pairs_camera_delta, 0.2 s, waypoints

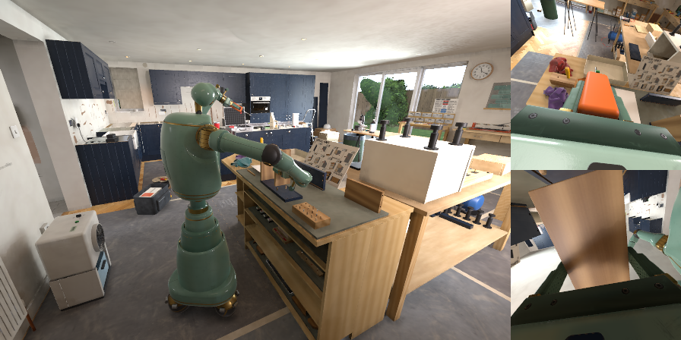R 166 -12 1290, -40 -28 88, -92 14 -37, 104. L -155 -526 1778, 79 34 51, 41 31 -86, 42. Base. Camera 1431, -1 -95 -32

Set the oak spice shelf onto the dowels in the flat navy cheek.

R: position x=+0 y=+5 z=+2 rotation rx=+0.0 ry=+0.5 rz=+0.2 grip=-11 | L: position x=+0 y=-1 z=-1 rotation rx=+0.1 ry=+0.0 rz=-0.1 grip=-10
